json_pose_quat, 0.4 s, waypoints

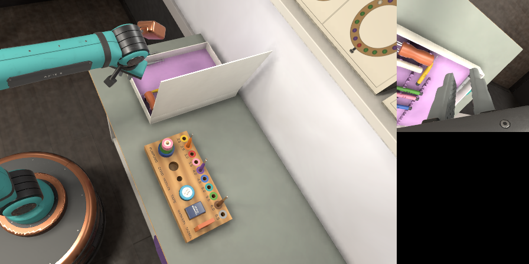R 543 7 987, 12 32 -94, -59 78 19, 20. Camera 230 -516 1743, 43 25 -87, 74 -64 18
{"arm": {"position": [0.543, 0.007, 0.987], "rotation": [0.110, -0.299, 0.938, 0.137], "gripper": 0.020}}

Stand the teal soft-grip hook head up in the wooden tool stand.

{"arm": {"position": [0.640, 0.123, 0.944], "rotation": [-0.025, -0.105, 0.988, 0.110]}}
